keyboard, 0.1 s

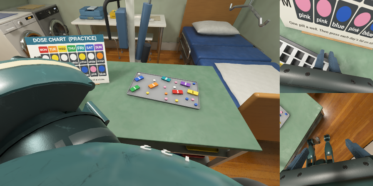R 372 151 38, 0 100 0, 71 0 -71, 110. L -442 433 460, -5 90 43, 99 0 11, 15. Base. Head 45 47. Camera 496, 0 73 68, 100 0 0

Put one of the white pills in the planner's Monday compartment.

L> a23 w1 q1 x5
